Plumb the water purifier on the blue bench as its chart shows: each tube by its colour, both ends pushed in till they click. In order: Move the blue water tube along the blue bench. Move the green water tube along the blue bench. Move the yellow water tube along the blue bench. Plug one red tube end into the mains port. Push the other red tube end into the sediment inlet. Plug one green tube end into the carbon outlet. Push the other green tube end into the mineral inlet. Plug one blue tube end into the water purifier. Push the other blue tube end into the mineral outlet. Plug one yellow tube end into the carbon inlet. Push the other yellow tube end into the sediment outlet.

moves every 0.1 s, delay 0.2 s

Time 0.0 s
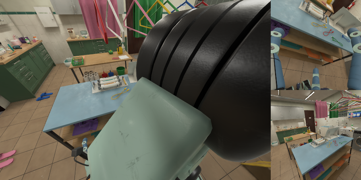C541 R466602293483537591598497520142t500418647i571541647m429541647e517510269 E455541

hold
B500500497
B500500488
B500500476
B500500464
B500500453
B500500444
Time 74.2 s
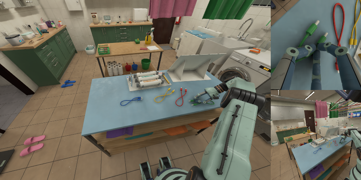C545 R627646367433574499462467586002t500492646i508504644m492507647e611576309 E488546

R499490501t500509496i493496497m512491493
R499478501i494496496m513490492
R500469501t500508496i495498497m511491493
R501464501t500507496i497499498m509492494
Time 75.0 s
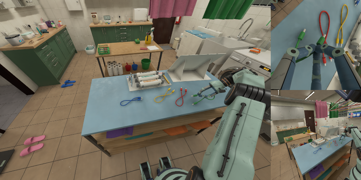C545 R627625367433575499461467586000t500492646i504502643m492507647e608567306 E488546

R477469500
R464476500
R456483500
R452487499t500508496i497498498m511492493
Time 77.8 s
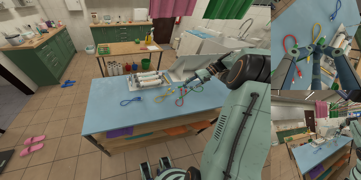C545 R589606366433574499461467586000t500492647i504502643m492507647e582535299 E488546

hold
hold
hold
hold
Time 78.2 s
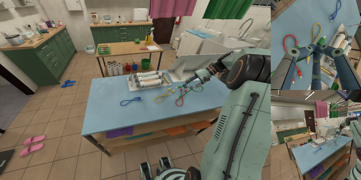C545 R589606366433574499461467586000t500492647i504502643m492507647e582535299 E488546

hold
hold
hold
hold
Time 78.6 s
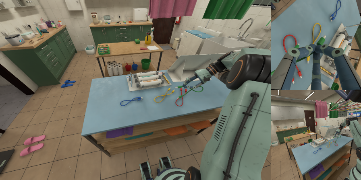C545 R589606366433574499461467586000t500492647i504502643m492507647e582535299 E488546

hold
hold
hold
hold
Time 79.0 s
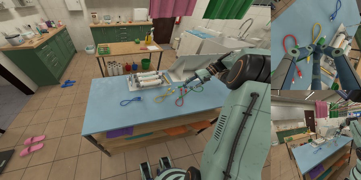C545 R589606366433574499461467586000t500492647i504502643m492507647e582535299 E488546

hold
hold
hold
hold
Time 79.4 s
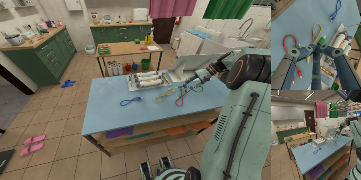C545 R589606366433574499461467586000t500492647i504502643m492507647e582535299 E488546

hold
hold
hold
hold
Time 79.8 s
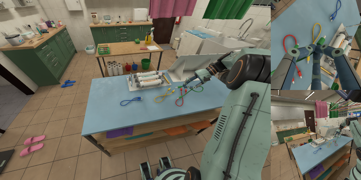C545 R589606366433574499461467586000t500492647i504502643m492507647e582535299 E488546

hold
hold
hold
hold
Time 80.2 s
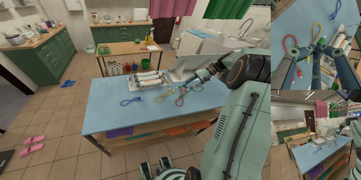C545 R589606366433574499461467586000t500492647i504502643m492507647e582535299 E488546

hold
hold
hold
hold
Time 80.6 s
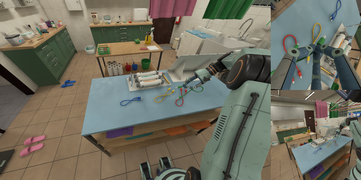C545 R589606366433574499461467586000t500492647i504502643m492507647e582535299 E488546

hold
hold
hold
hold
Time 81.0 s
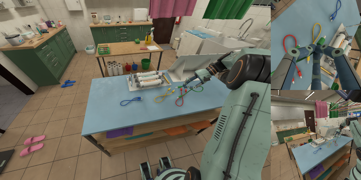C545 R589606366433574499461467586000t500492647i504502643m492507647e582535299 E488546

hold
hold
R478498507500501500500
R455497515500502500500
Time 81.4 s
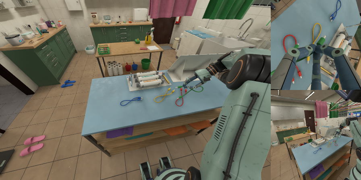C545 R589606366433574499461467586000t500492647i504502643m492507647e582535299 E488546

R445497517500502500500
R446498515501503501500t500509495i495497497m512491492
R447498512501503501500t500511494i493496496m514490491
R446498508500503501500t500512493i492495494m516489489
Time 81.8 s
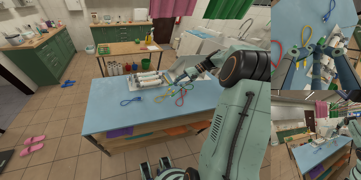C546 R567605373433574501464466587000t500492647i504502643m492507647e572531299 E488546

R445499503500503501500t500514492i490494493m518488488
R445499499500503501500t500515491i488493492m519487486
R446499495t500516490i488493491m520486485
R445499492501502501500
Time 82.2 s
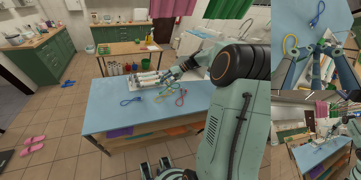C546 R543604375432573504469466589000t500493647i503502643m493506647e562527296 E488546

R445499490501503501500t500516491
R446499490500503501500
R446500490500503501500
R447500490
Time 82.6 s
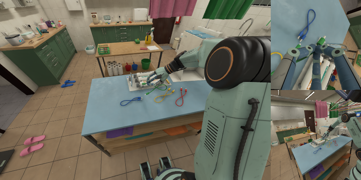C545 R519604372431572507472465590000t500492647i504502643m493506647e553522290 E488546

R446499490500502501500
R446499491501503501500
R445500490501503501500
R445500490500502501500
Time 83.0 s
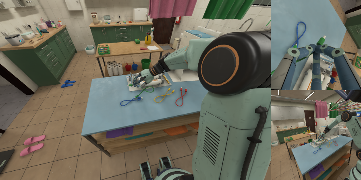C545 R495604368431571510476465590000t500492647i504502643m493506647e546519285 E488546

R446500491500502501500
R446500491500503501500
R446500491501503502500
R445500491501502502500
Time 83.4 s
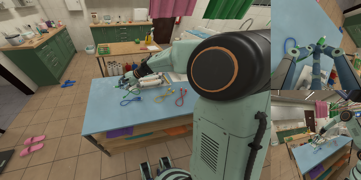C546 R471604363430571512480465591000t500492647i504502643m493506647e539519284 E488546

R446501495500502501500
R446502502500503501500
R448504513501503502500
R451507523501503502500
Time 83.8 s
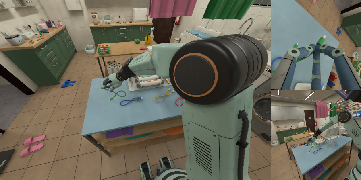C545 R447604362430570515484464592000t500492647i504502643m493506647e530523286 E488546

R459509534500503502500
R466510542500503502500
R471511548501503502500
R474513549
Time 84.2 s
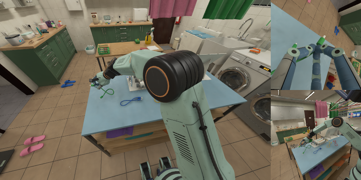C545 R428608375429568518488464593000t500492647i504502643m493506647e519535297 E488546

R480517545501502502500
R486522537501502502500
R495528525501502502500
R502532514
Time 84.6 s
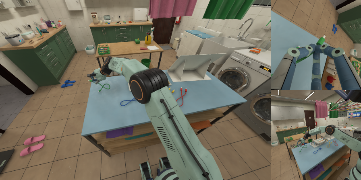C546 R419615393429567520491463593000t500492647i504502643m493506647e510556309 E488546

R505533508t500514492i490495494m517488488
R505534506501500501500t500510495i495498498m511492493
R505532507t500508496i497499499m509493494
R505528507501500501500
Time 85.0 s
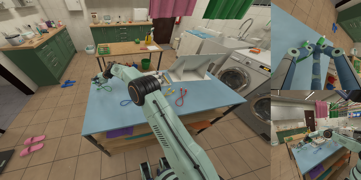C545 R420629398428566521493462592000t500492647i504502643m493506647e509565314 E488546

R505525506
R505523506500501501500
R505521506
R504520506500500501500
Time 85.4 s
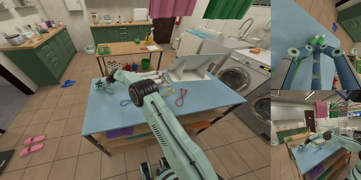C545 R422640401427565522493462592000t500492647i504502643m493506647e509572316 E488546

R502512504
R501505501
Rt500509495i496498498m511491493
Rt500511495i494497497m513490492
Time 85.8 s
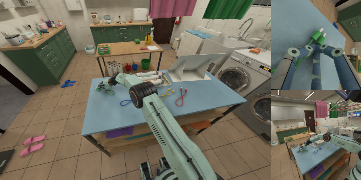C545 R423645402426564522494462592000t500492647i504502643m493507647e509576318 E488546

R500501501t500513493i491496495m515489490
R501502505t500515492i490495493m517488488
R502503509t500516491i488493492m519487486
R503504512t500517490i487493491m520486485
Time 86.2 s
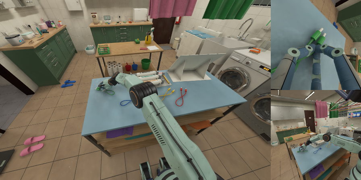C545 R423645403426564522494462592000t500492647i504502643m493506647e509577319 E488546

R503504511
R502504507
hold
hold
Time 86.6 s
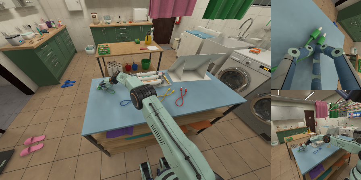C545 R424645407426564521494462592000t500492647i504502643m493506647e510582320 E488546

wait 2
Rt500514492i490495493m517488488
Rt500501496i501501499m504495494
Rt500487499i514509503m490504499
Rt500482500i518511504m485507500
Rt500481501i520512504m483507501
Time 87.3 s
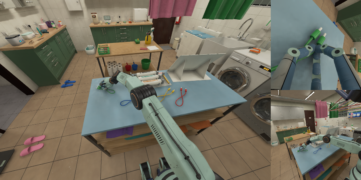C545 R424645407426564522494462592000t500491646i504502642m493506646e510582320 E488546

Rt500481502i510506501m485506501
Rt500483503m486504502
R500506500t500484503m488503502
Rt500489504i499499500m493501502
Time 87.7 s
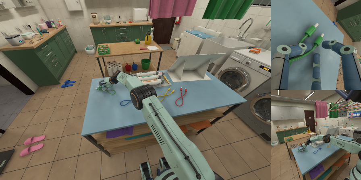C545 R424645407426564522494461592031t500479643i523513646m482513645e510582320 E488546

Rt500500501i492495497m504495499
Rt500508499i485491494m512491495
Rt500511497i483490491m516488492
Rt500508498i488493494m513491494
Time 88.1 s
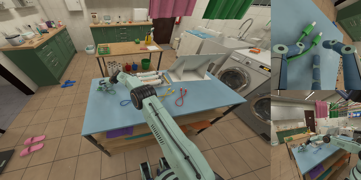C545 R424645408426564522494462592029t500478643i519511645m481513645e510582320 E488546

Rt500488506i512507506m489506506
Rt500483508i516509508m484509508
Rt500481507m482510507
R499503499t500482506
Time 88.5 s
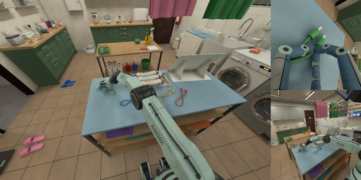C545 R424645407426564522494462592013t500485642i512507643m488507643e510582320 E488546

R499502499t500483505m489504503
R501495498t500483504m491502502
R503485498
R508473497m499499500
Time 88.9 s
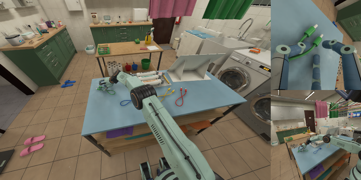C545 R424644407426564522494462592036t500475647i522513647m477515647e510581320 E488546

R516461496t500505499m504498499
R516466496t500510498m505498499
R508483497t500510498
Rt500506498
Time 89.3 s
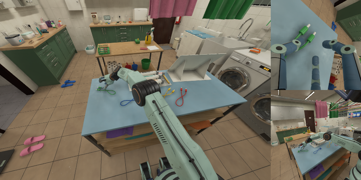C545 R429631406426564522494461592044t500465649i522513647m474514647e514567318 E488546

Rt500503499
hold
R507490503500503501500t500505500i496498500m505497500
R520473507499510502500
